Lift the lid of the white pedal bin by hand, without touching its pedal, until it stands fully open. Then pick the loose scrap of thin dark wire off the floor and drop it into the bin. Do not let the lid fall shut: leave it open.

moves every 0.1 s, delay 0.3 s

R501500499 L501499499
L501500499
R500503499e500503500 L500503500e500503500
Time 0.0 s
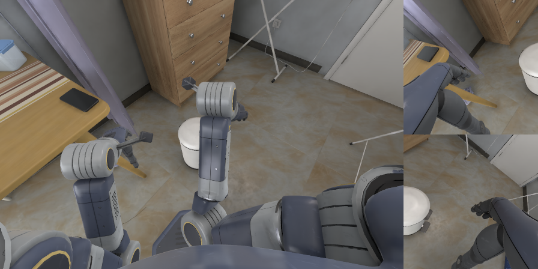C557 R518609332491600499565507575096t515488623i521606624m504606625r487607622l472604602e501612258 L442618314504600508539506408096t515512623i521394624m504394625r487393622l472396602e445630240

R500507499e500507500 L500507500e500508501
R500510499e499511501 L501510499e500511501
R501512500e499513501 L501512499e500514501
R501516500e499516501 L500516499e500517501
R501519499e500520500 L500519499e500520500
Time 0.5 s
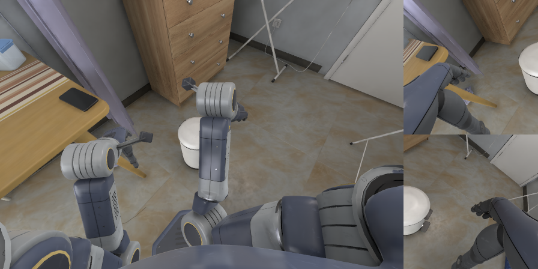C557 R518609332491600499565507575096t515488623i521606624m504606625r487607622l472604602e501612258 L442618315504600508539506408096t515512623i521394624m504394625r487393622l472396602e445631240

R500522499e502522499 L501522499e500521497
R500525499e503523498 L501524500e500520493
R501523499e503522498 L501523499e500520495
R501521499e501521500 L500521499e500520497
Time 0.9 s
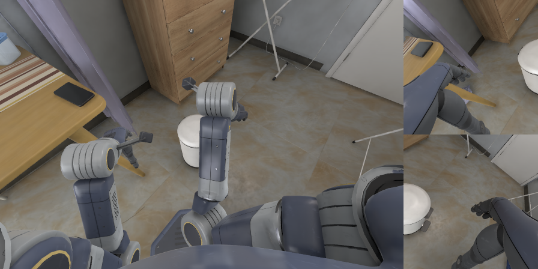C557 R518610332491600499565507575096t515488623i521606624m504606625r487607622l472604602e502613258 L442618314504600508539506408096t515512623i521394624m504394625r487393622l472396602e445631239

R501519500e500520500 L500519500e500520500
R500518500e499518501 L501518500e500520502
R500518499e499519501 L501518499e500520502
R501519499e500520500 L500519499e500520500
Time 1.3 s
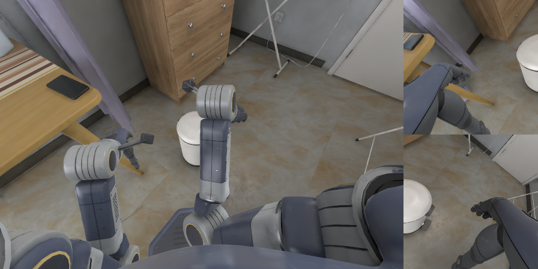C557 R518611332491600499565507575096t515488623i521606624m504606625r487607622l472604602e503614257 L442619315504600508539506408096t515512623i521394624m504394625r487393622l472396602e445631237

R501519499e499519500 L500518499e500520501
R500519499e500520500 L501519499e500520500
R500519499e500520501 L501519500e500520500
R501519500e499519501 L500519500e500520501
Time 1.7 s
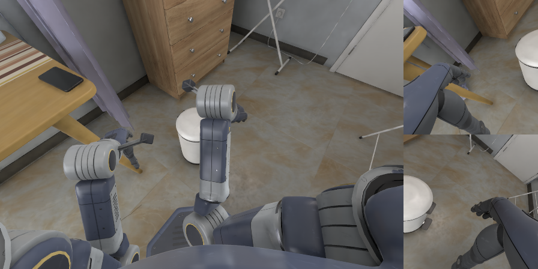C557 R518611332491600499565507575096t515488623i521606624m504606625r487607622l472604602e502614257 L442619315504600508539506408096t515512623i521394624m504394625r487393622l472396602e445631238

R501520500e500520500 L500520499e500520500
R501520499e500520500 L500520499e500520500
R500519499e500520500 L501519499e500520501
R500518499e499519501 L501518500e500520502
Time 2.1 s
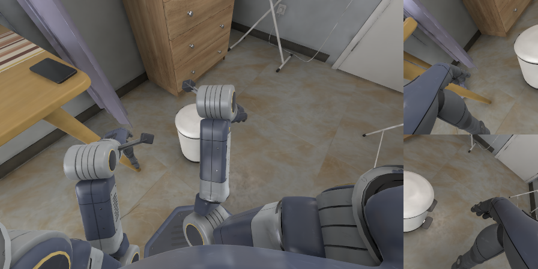C557 R518611332491600499565507575096t515488623i521606624m504606625r487607622l472604602e502614258 L442619315504600508539506408096t515512623i521394624m504394625r487393622l472396602e445631237

R501520500e500520500 L500520500e500520499
R501520500e500520500 L500520499e500520499
R500519499e500520500 L501519499e500520500
R500519499e500519500 L501518500e500520501
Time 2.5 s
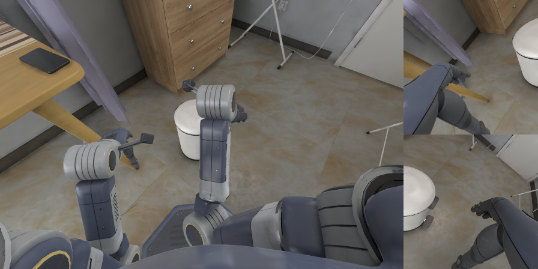C557 R518611332491600499565507575096t515488623i521606624m504606625r487607622l472604602e502614258 L442619315504600508539506408096t515512623i521394624m504394625r487393622l472396602e445631237

R500519499e500519500 L500518500e500520501
R500518500e499519501 L500518499e500520501
R501519500e500520500 L500520499e500520499
R501519499e500520500 L501519500e500520500
